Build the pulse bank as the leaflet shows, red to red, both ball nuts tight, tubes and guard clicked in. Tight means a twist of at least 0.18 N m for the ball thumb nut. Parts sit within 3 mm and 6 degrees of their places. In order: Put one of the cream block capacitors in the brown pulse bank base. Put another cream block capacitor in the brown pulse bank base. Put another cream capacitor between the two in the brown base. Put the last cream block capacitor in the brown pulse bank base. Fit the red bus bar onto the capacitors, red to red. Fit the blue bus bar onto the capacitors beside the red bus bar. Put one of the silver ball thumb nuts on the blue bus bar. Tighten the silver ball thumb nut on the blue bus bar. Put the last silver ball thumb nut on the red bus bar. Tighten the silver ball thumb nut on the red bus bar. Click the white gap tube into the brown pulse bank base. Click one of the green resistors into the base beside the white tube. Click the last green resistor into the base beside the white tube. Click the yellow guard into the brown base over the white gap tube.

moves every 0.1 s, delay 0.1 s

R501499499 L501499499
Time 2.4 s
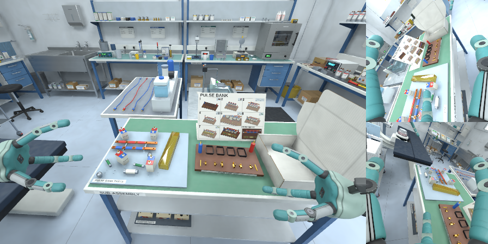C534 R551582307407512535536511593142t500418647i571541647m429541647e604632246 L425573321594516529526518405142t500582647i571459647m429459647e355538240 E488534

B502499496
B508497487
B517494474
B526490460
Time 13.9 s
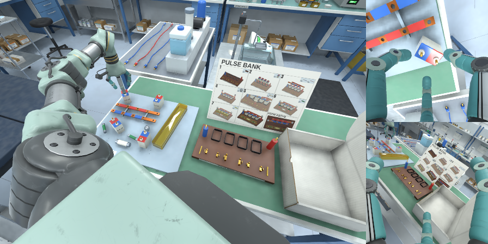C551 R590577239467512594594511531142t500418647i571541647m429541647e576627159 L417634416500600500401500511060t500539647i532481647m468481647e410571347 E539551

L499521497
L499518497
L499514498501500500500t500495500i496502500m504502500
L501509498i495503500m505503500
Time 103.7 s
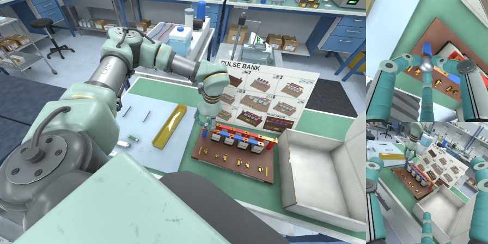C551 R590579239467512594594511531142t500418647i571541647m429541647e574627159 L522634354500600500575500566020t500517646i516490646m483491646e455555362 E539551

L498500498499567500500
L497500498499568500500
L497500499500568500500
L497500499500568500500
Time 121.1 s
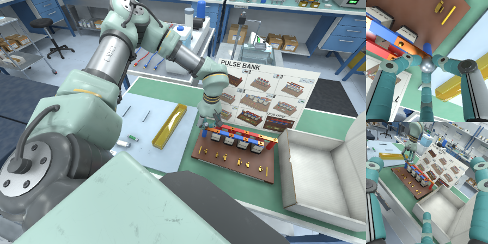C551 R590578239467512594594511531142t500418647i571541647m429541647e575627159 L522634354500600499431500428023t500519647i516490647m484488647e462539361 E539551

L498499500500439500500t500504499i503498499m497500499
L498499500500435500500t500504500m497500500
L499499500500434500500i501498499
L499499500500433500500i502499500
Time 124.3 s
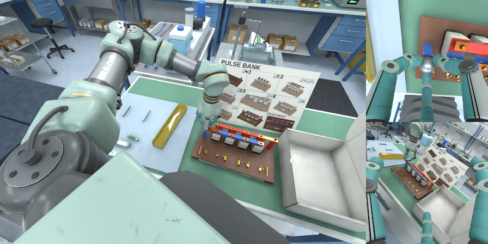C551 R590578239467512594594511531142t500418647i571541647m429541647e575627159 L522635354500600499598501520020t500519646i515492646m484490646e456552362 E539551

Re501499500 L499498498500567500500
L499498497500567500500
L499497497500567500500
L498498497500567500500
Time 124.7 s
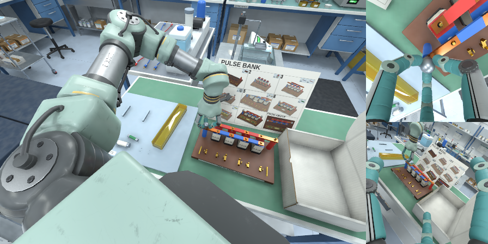C551 R590578239467512594594511531142t500418647i571541647m429541647e575627159 L522635354500600500581500441021t500519646i515492646m484490646e458546361 E539551

L498498498500567500500
L498498498500567500500
L497498498500567500500
L497498498500567500500
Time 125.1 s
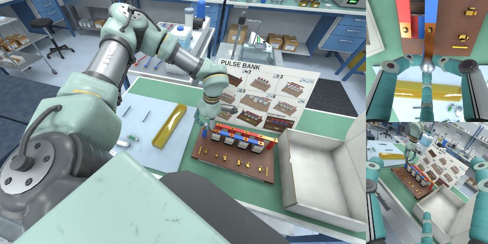C551 R590578239467512594594511531142t500418647i571541647m429541647e574627159 L522635354500600500510500401020t500519646i515492646m484490646e460543361 E539551

L497498498500567501500
L497498499500563501500
L497498499500544501500
hold
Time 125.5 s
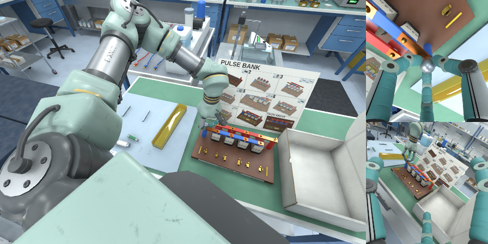C551 R590578239467512594594511531142t500418647i571541647m429541647e574627159 L522635354500600500435500424020t500519646i515492646m484490646e462539361 E539551

L497498500500506500500
hold
hold
L499499499500500500500
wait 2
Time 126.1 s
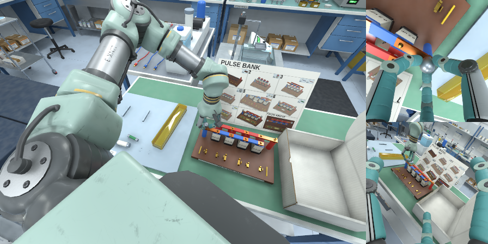C551 R590578239467512594594511531142t500418647i571541647m429541647e575627159 L522635354500600500427500432020t500519646i514492646m483490646e462539361 E539551

hold
L497498500500498500500t500489495i486508492m514510492
L497498500500492500500t500495498i494503497m506505497
L497498500500473500500t500501500i500499500m499500500e494512502
L497498500500453500500t500502500i501499500m498499500
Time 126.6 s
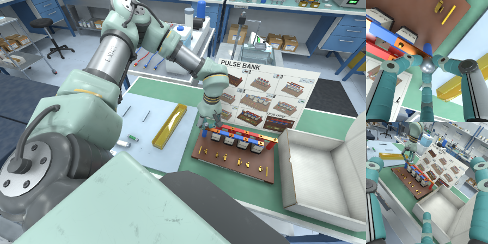C551 R590578239467512594594511531142t500418647i571541647m429541647e575627159 L522635354500600500429500430021t500519646i515492646m483490646e462539361 E539551

L497498500500439500500t500503500i502498500m497499500
L498498500500435500500t500504500i502498500m497499500
L499499500500433500500t500502500i501498499
L499499499500433500500
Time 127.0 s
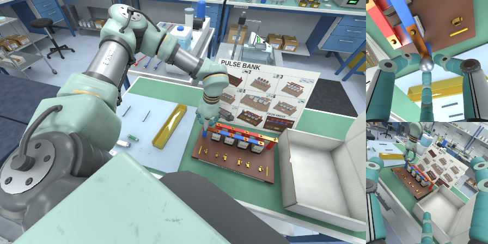C551 R590578239467512594594511531142t500418647i571541647m429541647e575627159 L522634354500600500487500401028t500522646i519490647m481488647e460544361 E539551

L499499499500433500500i503498500
L499499499500434500500
L499499499500434500500t500501500i502499500m499500500
L499499499500434500500
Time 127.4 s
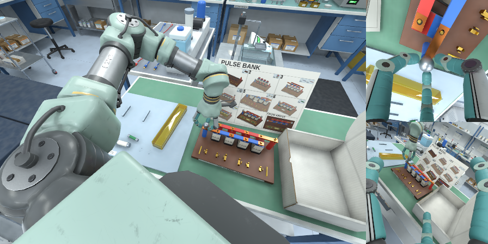C551 R590578239467512594594511531142t500418647i571541647m429541647e575627159 L522634354500600499564500424031t500523646i521488647m479488647e458548362 E539551

L499499500500433500500
L499499500501433500500t500501500
L499499499501433500500
L499499499500434500500
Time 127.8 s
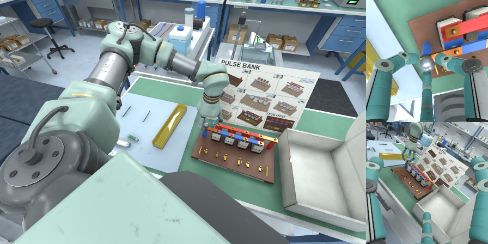C551 R590578239467512594594511531142t500418647i571541647m429541647e575627159 L522635354500600499600500496033t500524646i521488646m478488647e456553362 E539551

L499499499500434500500
L499499500500434500500
L499498499500433500500
L499499499500433500500
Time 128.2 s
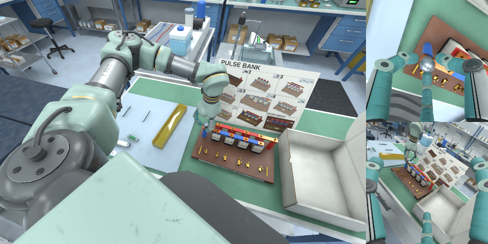C551 R590578239467512594594511531142t500418647i571541647m429541647e575627159 L522634354500600499570501571033t500525646i521488646m478488647e454558362 E539551

L500499499500433500500e500512499
L500499500501434500500t500497500i497502500m504502499
L499499500500434500500t500496500i496502500m505503499
L499499499500434500500i496502500m505503500
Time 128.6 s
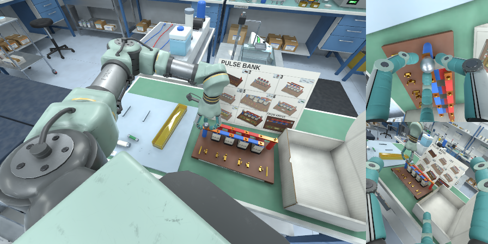C551 R590578239467512594594511531142t500418647i571541647m429541647e575627159 L522635354500600499495501600032t500524646i521488646m479488647e453563361 E539551

L499499499500433500500t500496500i496502500m504502500
L499499499500441500500t500496500i496502500m499500500
L499499499500480500500t500496500i496502500m499500500
L499499499500524500500t500498499i496502498m505504498
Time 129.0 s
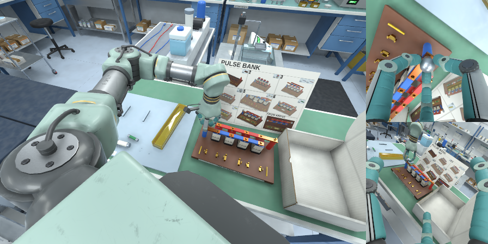C551 R590578239467512594594511531142t500418647i571541647m429541647e575627159 L522635354500600499420500560024t500520647i517491647m482489647e452569361 E539551

L499499499500555500500t500492496i488506494m514508494
L499499499500565500500t500489495i486509492m519509491
L499498500500567500500t500487494i484510491m520509490
L499498500500567500500t500486493i482510489m522510488
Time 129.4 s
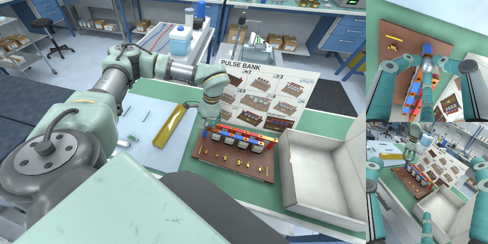C551 R590578239467512594594511531142t500418647i571541647m429541647e575627159 L522635354500600499461501592021t500519646i515491646m483491647e453565361 E539551

L499498499500567500500t500484492i480511488m523511487
L499498499500567500500t500483491i478512486m525512485e506484501
Re501500501 L499498499500567499500t500488494i484509491m519509490
L499498499500567499500t500486493i482510489m521509488e506483501
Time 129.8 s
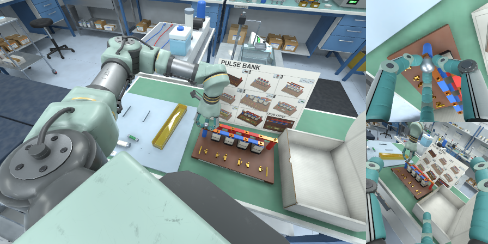C551 R590578239467512594594511531142t500418647i571541647m429541647e574627159 L522635354500600500542501591020t500518646i515492646m483491646e454560362 E539551

L499498499500567499500t500484492i480511487m523511486
L499498498500567500500t500483491i478512486m525512485
L499498499500567500500t500484492i480510488m523511487
L499498498500567500500t500483491i477512486m525512485
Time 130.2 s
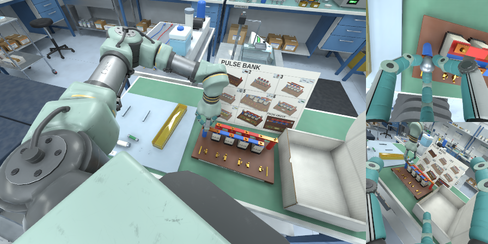C551 R590578239467512594594511531142t500418647i571541647m429541647e575627159 L522635354500600499595500530020t500518646i515492646m484491646e455554362 E539551

L499498498500567500500
L499498498500567500500
L498498498500567500500i477511485
L498498498500567500500
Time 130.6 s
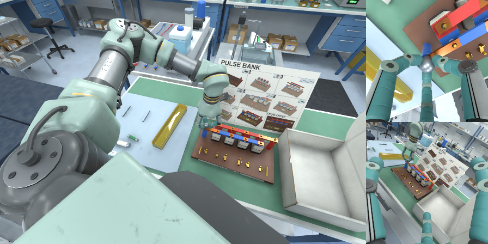C551 R590578239467512594594511531142t500418647i571541647m429541647e575627159 L522635354500600500586500449020t500518646i516492646m484491646e457550362 E539551

L498498498500567500500
L498498499500567500500
L498498499500567500500
L498498499500567500500
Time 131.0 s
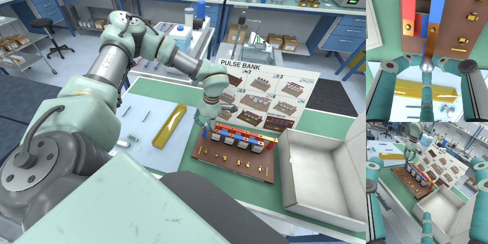C551 R590578239467512594594511531142t500418647i571541647m429541647e574627159 L522635354500600500520500402020t500518646i515491646m484491646e458546361 E539551

L498498499500567500500
L498498499499563500500
L497498500500544500500i480515486m526509484
L497498500500522500500i482517487m528508485
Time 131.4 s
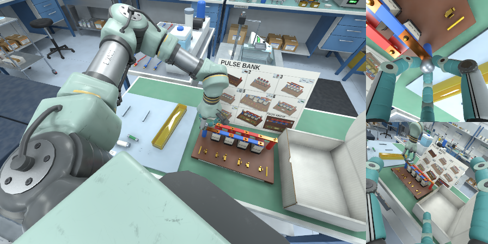C551 R590578239467512594594511531142t500418647i571541647m429541647e574627159 L522635354500600500442500419020t500518645i512488645m482492647e460543361 E539551

Li483520486m528505485
Li483522486
Lm528503486
Lt500488494i484515489m520506489
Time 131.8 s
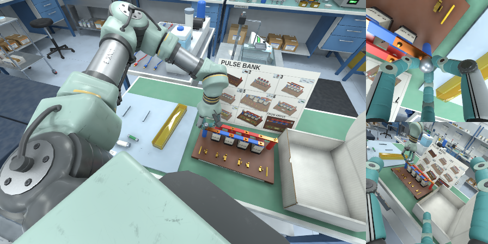C551 R590578239467512594594511531142t500418647i571541647m429541647e575627159 L522635354500600500428500431020t500517645i512486646m483494646e460542361 E539551

L499497499500499500500t500496498i495506497m508501497
L499498499500495500500t500501500i501500500m499500500
L499498499500481500500t500502500i502499500m499499500
L499498499500466500500t500503500i503499500m498498500
L499498499500456500500t500503500i503499500m498498500
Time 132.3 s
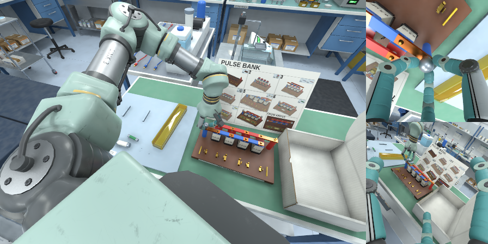C551 R590578239467512594594511531142t500418647i571541647m429541647e575627159 L522635354500600499438500422025t500520646i514485646m481493646e460542361 E539551

L499499500500456500500e498505501
L499499500500469500500t500501500
Lt500501500i503501500m499498500
Lt500502501i504502500m499497500
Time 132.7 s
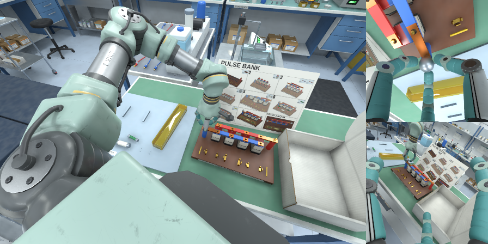C551 R590579239467512594594511531142t500418647i571541647m429541647e574627159 L522635354500600499480499402029t500522646i517484646m479492646e459545361 E539551

Lt500498501i499507500m505499500
L499499499500500500500t500497501i498506500
Lt500496500
Lt500495500i501500500m504502500
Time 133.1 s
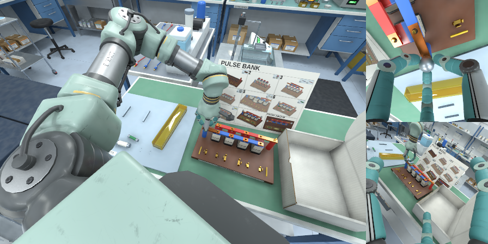C551 R590579239467512594594511531142t500418647i571541647m429541647e574627159 L522635354500600499482499402025t500520647i518489647m482490647e459545362 E539551

Lt500495500i501500500m501500500
Lt500497499i494504498m505503498
Lt500492495i486509493m512507493
Lt500490494i483510491m515509491
L499499500500501500500t500488493i482510490m517510490
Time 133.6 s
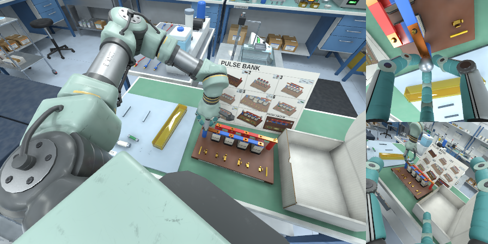C551 R590579239467512594594511531142t500418647i571541647m429541647e574627159 L522635354500600499482499402022t500518646i517490647m484491646e459545362 E539551

L499498499500509500500t500488494m516509491
L499498499500517500500i483509491
L499498499500523500500m517508491
L499498499500525500500
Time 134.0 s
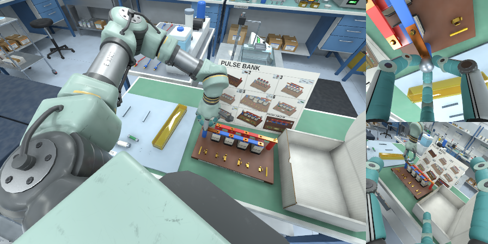C551 R590579239467512594594511531142t500418647i571541647m429541647e574627159 L522635354500600499473499404021t500517646i516490646m484492646e460544361 E539551

L498498499500525500500t500487494i483513490m521507490
L498498500500525499500t500485492i482515488m524506487
L498498500500525499500t500483491i481518486m527506485
L498498500500524500500i483519487m528505485
